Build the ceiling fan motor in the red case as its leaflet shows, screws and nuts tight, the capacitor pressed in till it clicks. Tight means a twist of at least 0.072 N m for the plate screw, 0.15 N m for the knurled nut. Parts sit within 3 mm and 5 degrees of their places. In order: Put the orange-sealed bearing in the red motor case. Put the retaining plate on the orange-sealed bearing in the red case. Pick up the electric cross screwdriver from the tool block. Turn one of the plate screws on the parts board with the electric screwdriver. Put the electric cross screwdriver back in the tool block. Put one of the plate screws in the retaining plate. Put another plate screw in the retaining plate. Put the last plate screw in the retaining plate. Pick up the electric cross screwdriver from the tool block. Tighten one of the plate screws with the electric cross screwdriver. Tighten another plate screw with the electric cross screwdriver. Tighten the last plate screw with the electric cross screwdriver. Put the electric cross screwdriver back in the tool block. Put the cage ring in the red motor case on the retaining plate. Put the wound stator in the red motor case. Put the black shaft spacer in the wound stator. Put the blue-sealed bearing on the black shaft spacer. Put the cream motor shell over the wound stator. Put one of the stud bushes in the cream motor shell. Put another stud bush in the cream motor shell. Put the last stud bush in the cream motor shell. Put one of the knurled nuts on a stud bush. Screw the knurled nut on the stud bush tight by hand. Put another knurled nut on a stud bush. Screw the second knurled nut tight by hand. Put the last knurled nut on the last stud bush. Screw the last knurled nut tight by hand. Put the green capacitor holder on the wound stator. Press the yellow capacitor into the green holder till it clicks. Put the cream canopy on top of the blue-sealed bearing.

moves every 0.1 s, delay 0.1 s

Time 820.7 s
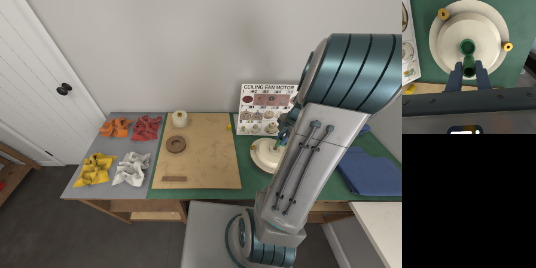C550 R590637355502600500515499401021e547525299

R499506500
R499506500
R499506500
R500506500
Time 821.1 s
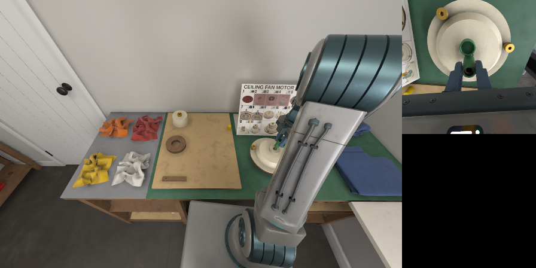C550 R590639355502600500515499401021e547526300

R500505499
R499505499
R499505499
R500505500
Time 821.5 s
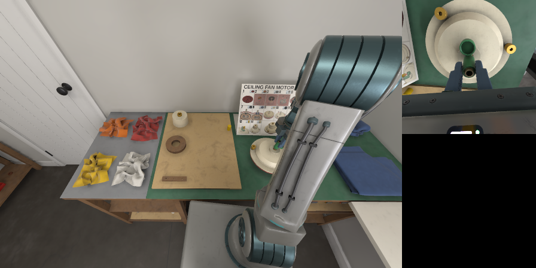C550 R590642355502600500515500401021e547527301

R500505500
R500504500
R500503500
R499502500
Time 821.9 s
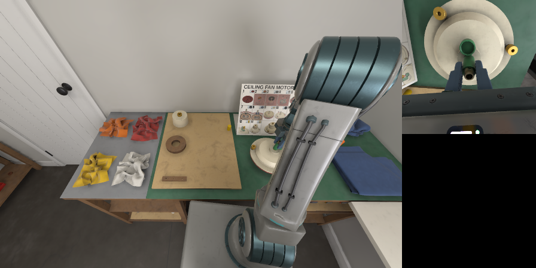C550 R590644355502600500515499401021e548527302

R499502500
R499502500
R500502500
R500502500
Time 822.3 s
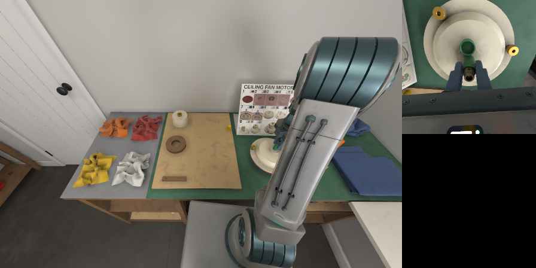C550 R590645355502600500515499401021e548528303

R499502500
hold
R499503500
R500500500
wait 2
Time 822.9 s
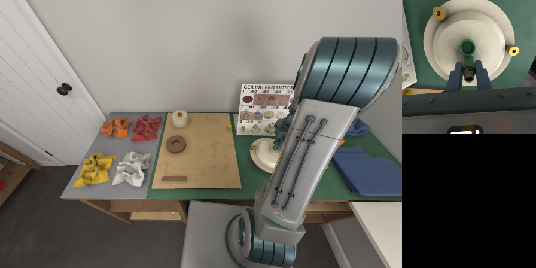C550 R590645355502600500515499401021e548528303

hold
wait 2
R499500500500500500514
R499500500500500500512
hold
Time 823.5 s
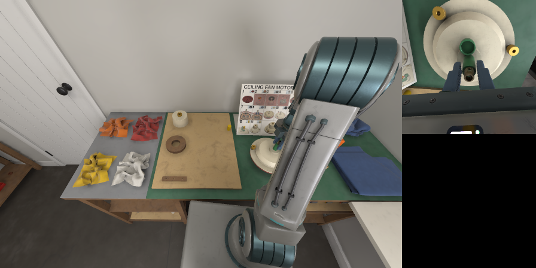C550 R590645355502600500515499401035e548528303

hold
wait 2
R501495500
R501489500
R500479501
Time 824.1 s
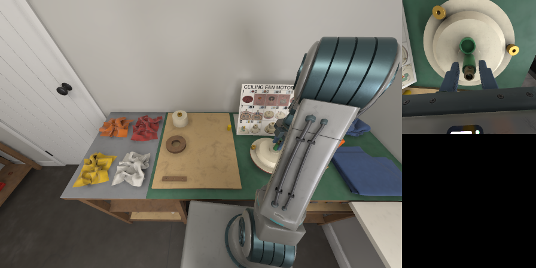C550 R590644355502600500515499401033e548527303

R498472501
R492469506
R484472511
R474486518
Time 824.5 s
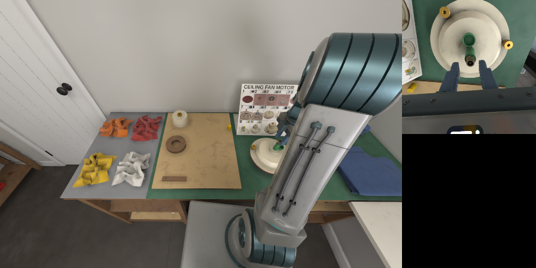C550 R589633356502600500515500401033e546525297

R467501522
R463508525
R462508526
R462507527
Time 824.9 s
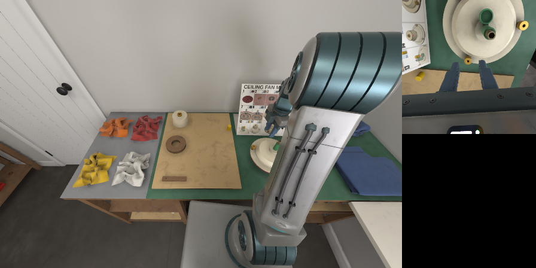C550 R576631365502600500515499401033e541525298

R463507528501500500505
R465507527
R466507527
R467508526500500501497
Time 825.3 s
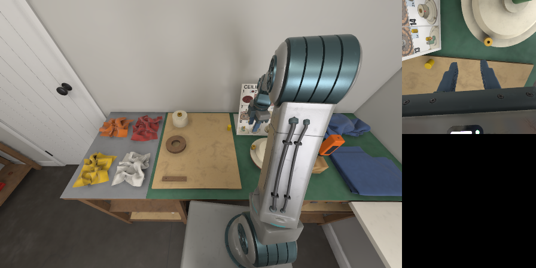C550 R560634376502600500515500401038e536528305

R469510527
R475514531
R482518536
R488520539
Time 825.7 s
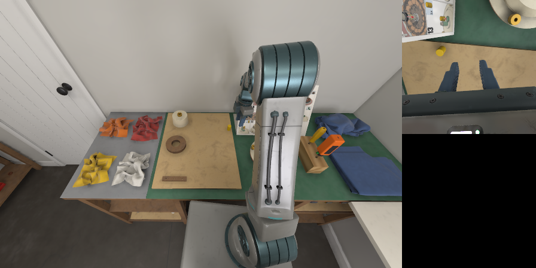C550 R547638389502600500515499401035e531534315

R492521537
R495527532
R496533525
R498536514
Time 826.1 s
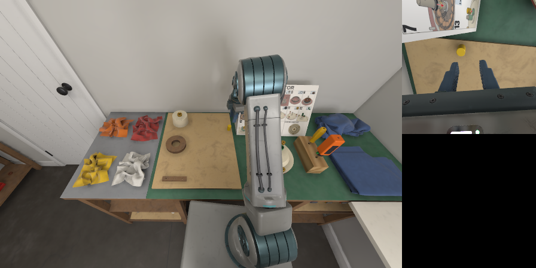C550 R543648404501600499515499401035e529546329

R500533505
R501524500
R501514500
R500506500
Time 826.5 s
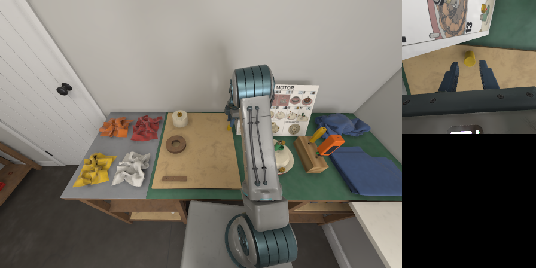C550 R543662408501600500515499401035e529553336

hold
hold
hold
R500501499
R500502499500500500503
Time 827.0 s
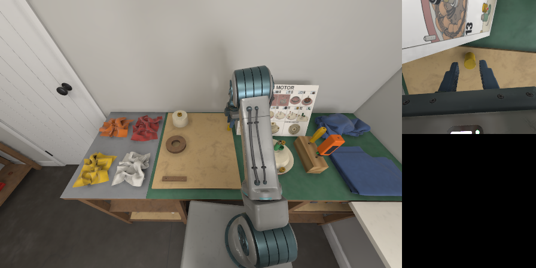C550 R543663408501600500515500401035e529554336

R499504499
R499505499500500500493
R500507499
R500509500
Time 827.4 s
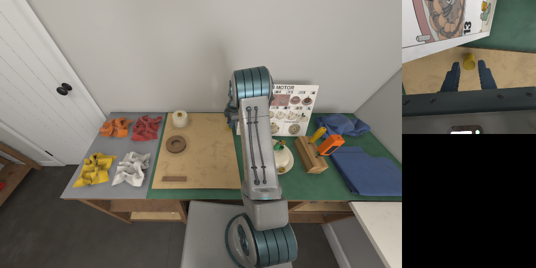C550 R542665407501600500515500401031e529555337

R500509500
R500507500
R500504499
R500502499500500500503
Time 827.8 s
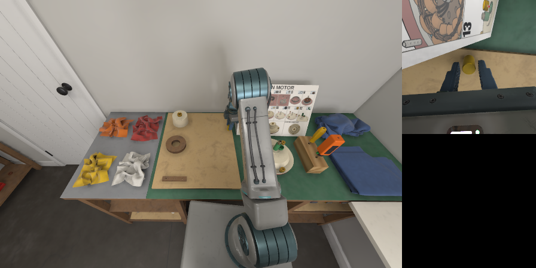C550 R542669407501600500515500401031e529556338

R500501500
hold
R500500500500500500496
hold
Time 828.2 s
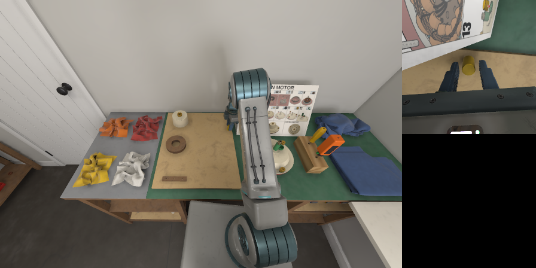C550 R542669407501600500515500401034e529557338

hold
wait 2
R500500500500500500470
hold
hold
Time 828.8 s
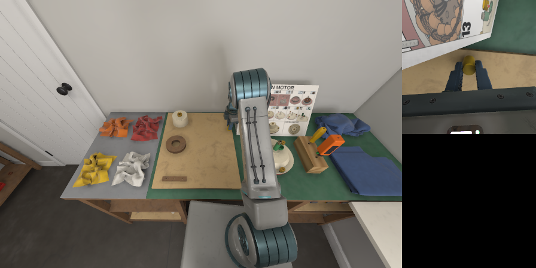C550 R542669407501600500515500401020e529557338

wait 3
R500496500
R500491500
R499482500
R498474498
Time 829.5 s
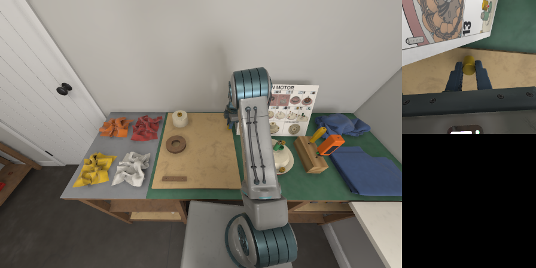C550 R542666407501600500515500401020e529556337

R498466495
R499462491
R502465484
R505471476
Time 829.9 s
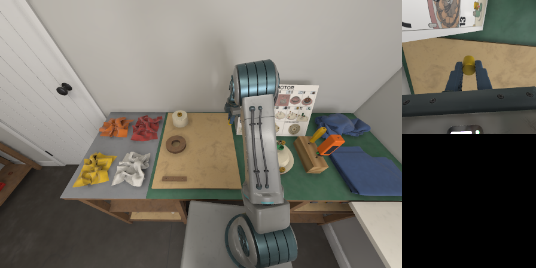C550 R542652404501600500515500401020e529548331

R508475471
R509477468
R512480468
R516482470
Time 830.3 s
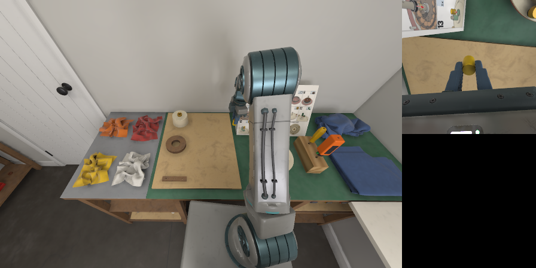C550 R545642392501600500515500401020e530537319

R525487475
R532492480
R535495485
R536497488
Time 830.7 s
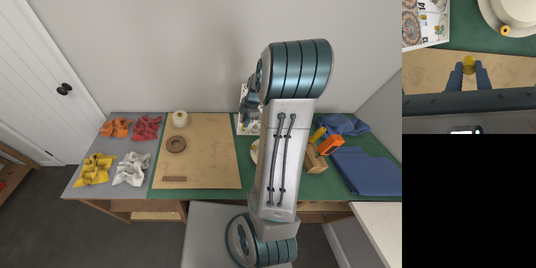C550 R556637382501600500515500401020e534531310

R537498489
R539500489
R539500488500500499500
R539500488
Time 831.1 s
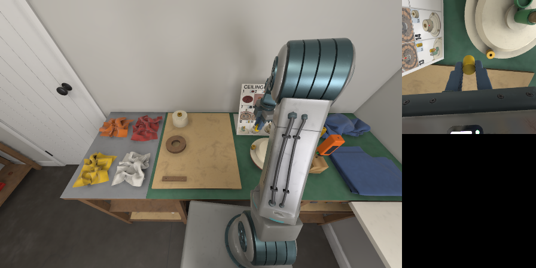C550 R572636377501600500515500401020e540530309

R539498489
R539497490
R536497486
R530497480
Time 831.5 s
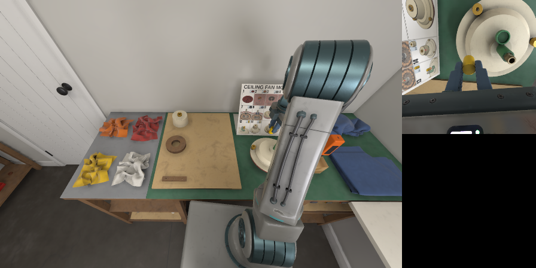C550 R588635372502600500515500401020e546530308

R521498472
R512501467
R505510471
R501518479
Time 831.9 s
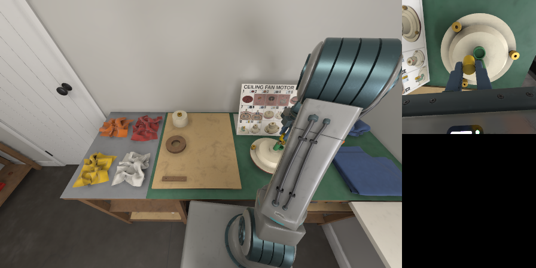C550 R596635360502600500515500401020e549528303

R500519490
R499513497
R500506500
hold
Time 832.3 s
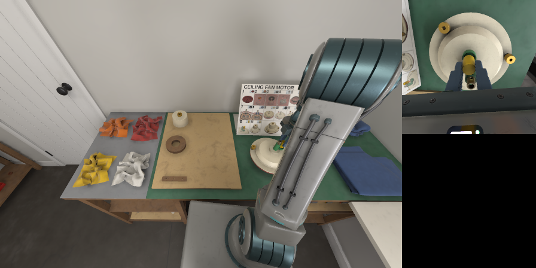C550 R596642356502600500515500401020e551528303

R500500500
hold
hold
R501500500
R503500500
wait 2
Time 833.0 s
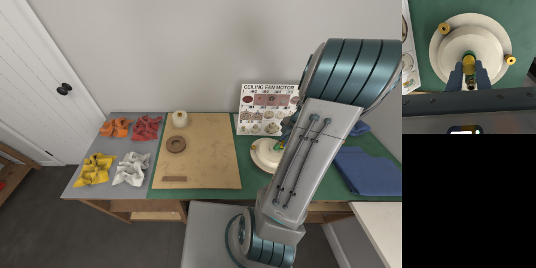C550 R597642356502600500515500401020e551528304

R500501500
hold
R501502500
hold
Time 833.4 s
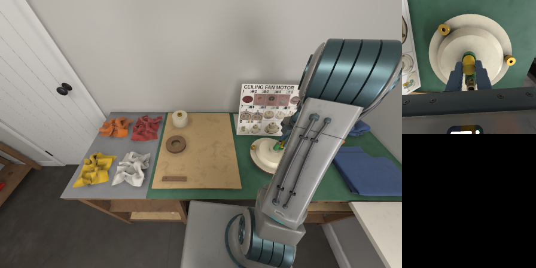C550 R597643356502600500515500401020e551529304

R501501501
R501501501
R501502500
R500503500
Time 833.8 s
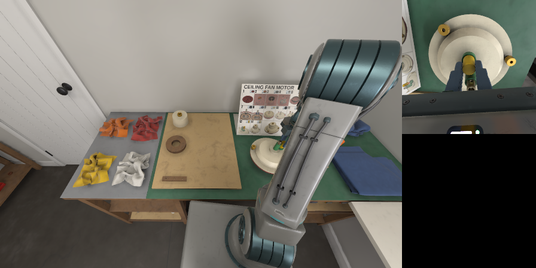C550 R597643356502600500515499401020e552529305

hold
R500502501
R501503501
R500500500
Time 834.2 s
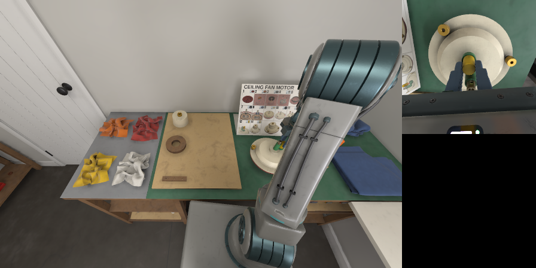C550 R597644356502600500515500401020e552529305

hold
R501499500
hold
hold
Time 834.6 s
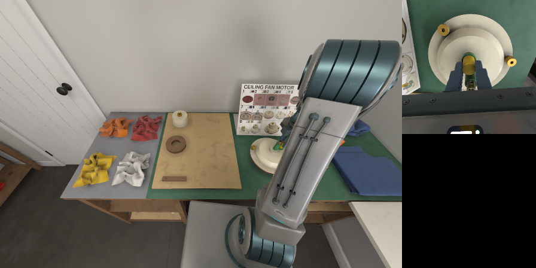C550 R597644356502600500515500401020e552529305

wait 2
R501500500
hold
R501501500
hold
R501502500
R500502500
hold
R500503500
hold
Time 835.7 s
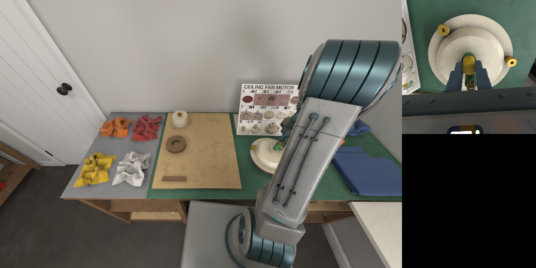C550 R597644356502600500515500401020e552529305

R500503501
R500503500
R500504500
hold
R500505500
R500506500
hold
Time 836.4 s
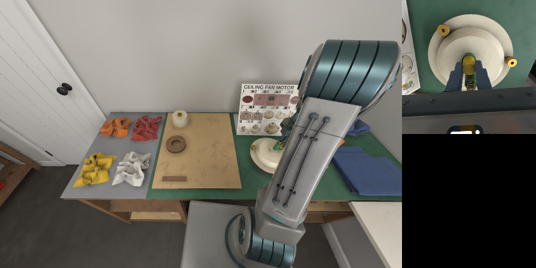C550 R597644357502600500515500401020e552529306

R500504500
R500504500
R500505500
hold
R500506500
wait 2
R500507500
hold
R501508500
R501509500
hold
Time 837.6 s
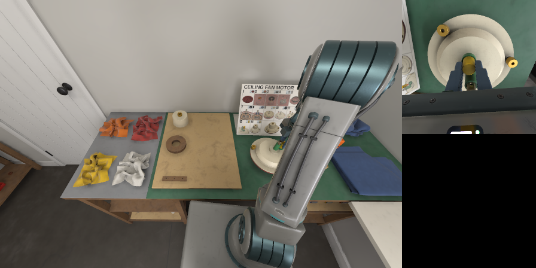C550 R598645357502600500515500401020e552530306

hold
R501510500
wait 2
R500510500
R500508500
R499507500
R499505499
R499504499
R499502499
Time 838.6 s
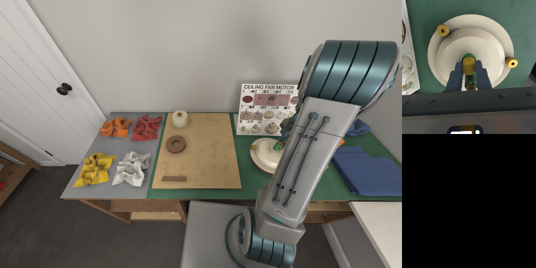C550 R597645356502600500515500401020e552529306

R499501499
hold
R500500500
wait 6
R500499500
R500498500
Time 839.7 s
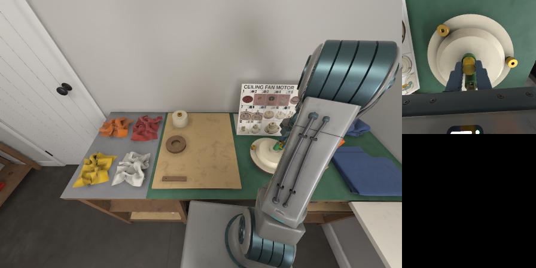C550 R597645356502600500515500401020e552529306

R500498500
R500498500
hold
hold
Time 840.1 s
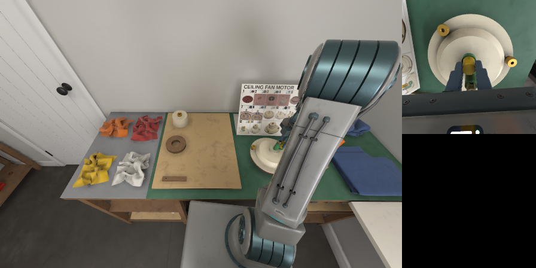C550 R597644356502600500515500401020e551529305

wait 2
R500501500500501500500
R500502499500502500500
R500502499500502500500
hold
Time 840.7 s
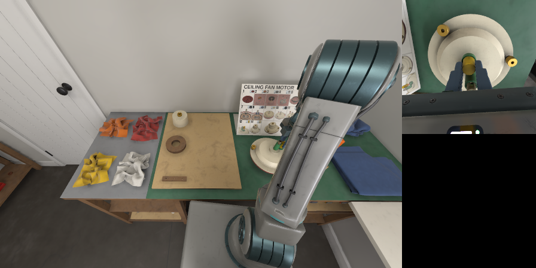C550 R597645356502600500513500401020e551529305

R500501500
hold
R500501499
R500501499
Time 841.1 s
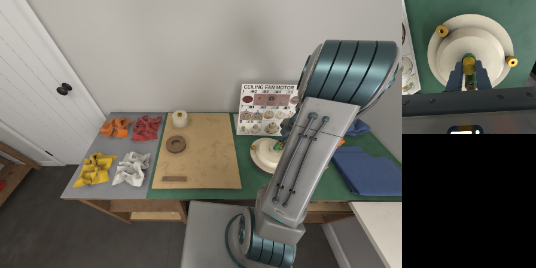C550 R597645356502600500512500401020e552529305

R500502500
hold
R500500500
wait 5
R500500500500500500514
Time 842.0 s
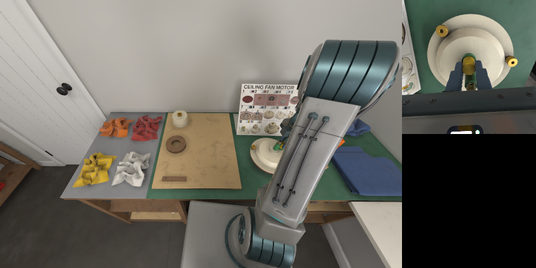C550 R597645356502600500512500401020e552529305

R500500500500501500512
hold
hold
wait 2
R500495500
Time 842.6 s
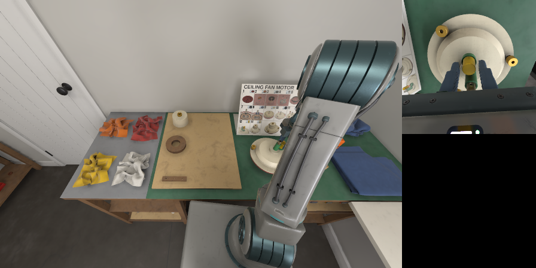C550 R597645356502600500512500401032e551529306

R500489500
R500478500
R499470500
R490468504
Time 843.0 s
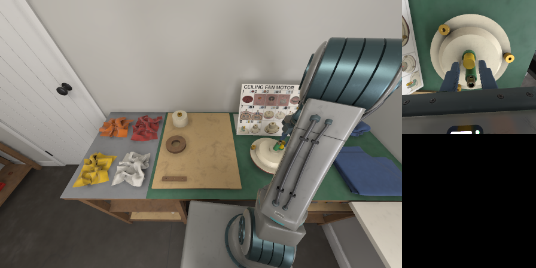C550 R597638356502600500512500401032e550528303

R479474510
R466486516
R457496520
R455502520
